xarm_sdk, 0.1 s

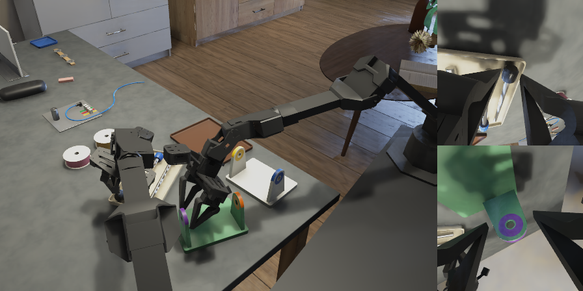R 401 123 79, 11 59 -80, -87 45 21, 66. L 613 141 36, 33 -2 -95, 89 35 30, 29. Camera -17 529 697, 51 -62 -60, -77 -63 0
right.set_servo_cartesian([400.9, 123.5, 78.6, 165.2, 34.2, -125.8])
right.set_gripper_position(849)
left.set_servo_cartesian([612.5, 140.9, 36.2, 162.5, 7.4, 109.2])
left.set_gripper_position(372)

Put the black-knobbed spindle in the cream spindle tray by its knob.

right.set_servo_cartesian([397.1, 113.9, 104.8, 165.0, 34.7, -126.0])
left.set_servo_cartesian([607.6, 139.1, 71.4, 161.9, 8.1, 109.0])
left.set_gripper_position(373)
